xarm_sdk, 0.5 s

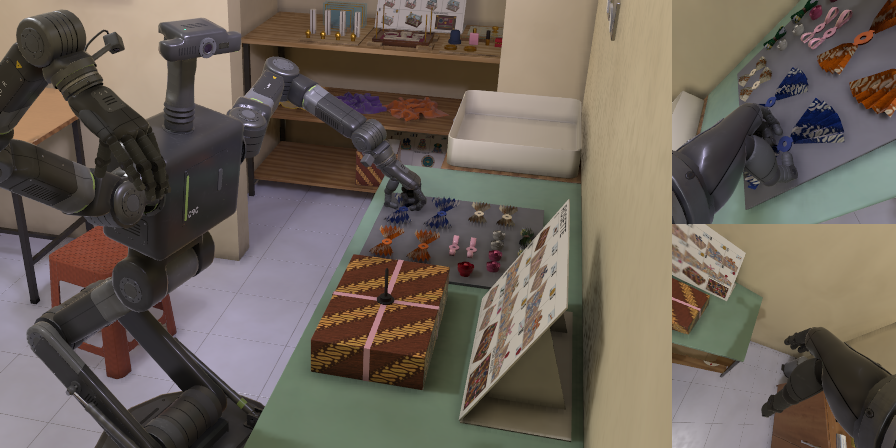R 351 -484 483, 0 0 -100, 100 0 0, 96, tips 15 -12 123, 21 106 124, 4 106 125, -13 107 122, -28 104 102. L 341 531 3, 0 0 -100, -97 -25 0, 17, tips 17 -24 106, 17 -69 107, 6 -44 74, -10 -41 66, -22 -39 60. Base. Camera 1149 -1321 977, -43 78 -45, 87 49 1
right.set_servo_cartesian([350.8, -483.6, 482.5, 180.0, 0.1, 90.0])
right.set_gripper_position(850)
right.move_thumb(14.9, -12.0, 123.1)
right.move_index(21.1, 105.6, 124.2)
right.move_middle(3.9, 106.3, 125.3)
right.move_ring(-12.5, 106.7, 121.6)
right.move_little(-28.2, 104.3, 102.2)
left.set_servo_cartesian([341.3, 531.4, 3.4, -180.0, -0.2, -75.3])
left.set_gripper_position(154)
left.move_thumb(17.2, -23.9, 106.0)
left.move_index(17.2, -69.0, 107.1)
left.move_middle(6.5, -43.7, 74.5)
left.move_ring(-9.8, -40.6, 66.1)
left.move_little(-21.5, -39.2, 59.5)
base.move(0.0, 0.0, 0.0)

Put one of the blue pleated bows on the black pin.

right.set_servo_cartesian([350.8, -483.3, 482.7, 180.0, 0.1, 90.0])
left.set_servo_cartesian([340.6, 531.9, 2.3, -180.1, -0.1, -75.3])
left.set_gripper_position(78)
left.move_thumb(17.2, -28.0, 106.1)
left.move_index(17.5, -62.4, 107.3)
left.move_middle(6.5, -43.7, 74.6)
left.move_ring(-9.8, -40.7, 65.5)
left.move_little(-21.4, -39.2, 59.5)
base.move(-0.1, 0.1, 0.0)
